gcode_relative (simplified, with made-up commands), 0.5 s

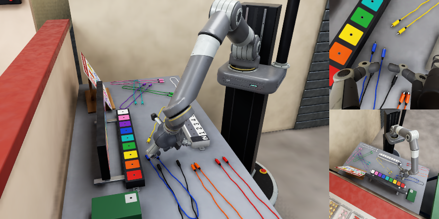R 632 -122 853, -21 -39 -90, -94 34 7, 18, tips 0 -22 158, 30 125 157, 0 19 160, -30 122 159. Base. Camera 1370 367 1535, -74 -47 -48, -53 85 -1

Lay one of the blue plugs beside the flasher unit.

G91 G1 X-9.2 Y-24.8 Z-39.5 A0.7 B-0.8 C0.4 S19.2
